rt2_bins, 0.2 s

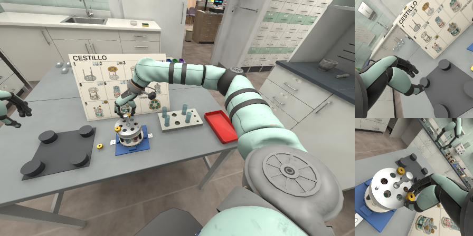R 542 -140 115, 0 -1 -100, 28 96 -1, 20, tips 13 23 104, 20 56 106, 5 56 105. L 587 133 203, 0 0 -100, -94 34 0, 29, tips 12 -19 104, 20 -61 105, 5 -61 105. Base. Camera 141 -53 496, 52 -47 -71, -60 -79 9

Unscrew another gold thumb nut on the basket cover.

0 128 128 128 128 128 49 192 128 128 128 128 128 128 128 128 128 128 128 128 128 128 128 161 128 128 128 128 128 128 128 128 128 128 128 128
